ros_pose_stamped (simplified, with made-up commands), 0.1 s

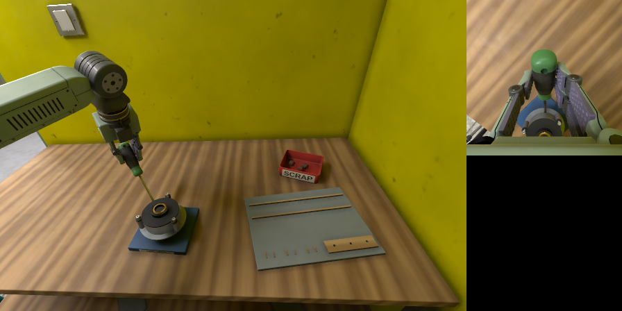R 731 294 168, 17 28 -94, 84 -54 0, 32. Base. Camera 359 -165 511, 75 30 -58, 33 -94 -6
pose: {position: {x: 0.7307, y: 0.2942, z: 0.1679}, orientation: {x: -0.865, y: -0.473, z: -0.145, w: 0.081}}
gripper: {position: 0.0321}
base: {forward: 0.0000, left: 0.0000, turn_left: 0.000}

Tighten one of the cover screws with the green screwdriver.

pose: {position: {x: 0.7244, y: 0.2833, z: 0.1781}, orientation: {x: -0.868, y: -0.475, z: -0.126, w: 0.068}}
gripper: {position: 0.0294}
base: {forward: 0.0000, left: -0.0001, turn_left: 0.000}
